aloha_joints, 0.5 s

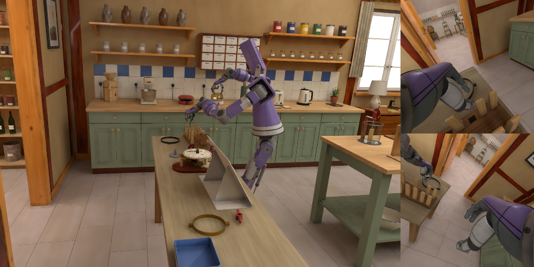R joints 109 97 -81 116 94 -70 5, 372 -400 373, 0 0 -100, 97 26 0, 56, tips 15 11 125, 24 82 125, 6 82 125, -10 40 66. L joints 59 8 -54 84 11 -78 75, 567 -52 173, 13 -28 -95, -96 -26 -5, 10, tips 14 -29 125, 15 -64 125, 6 -43 74, -10 -40 66. Torso joints 526. Base. Camera 100 2430 779, 14 -95 -27, -99 -16 5
[1.032, 0.133, -0.950, 1.465, 0.196, -1.357, 1.305, 0.10, 0.014, -0.029, 0.125, 0.015, -0.064, 0.125, 0.006, -0.043, 0.074, -0.010, -0.040, 0.066, 1.911, 1.696, -1.408, 2.024, 1.638, -1.218, 0.081, 0.58, 0.015, 0.011, 0.125, 0.024, 0.082, 0.125, 0.006, 0.082, 0.125, -0.010, 0.040, 0.066, 0.526, 0.000, 0.000, 0.000]

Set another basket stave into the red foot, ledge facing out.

[0.990, 0.021, -0.997, 1.272, 0.016, -1.291, 1.534, 0.10, 0.014, -0.029, 0.125, 0.015, -0.064, 0.125, 0.006, -0.043, 0.074, -0.010, -0.040, 0.066, 1.912, 1.697, -1.406, 2.023, 1.640, -1.218, 0.080, 0.59, 0.015, 0.011, 0.124, 0.024, 0.082, 0.125, 0.006, 0.082, 0.125, -0.010, 0.041, 0.066, 0.525, 0.000, 0.000, 0.000]
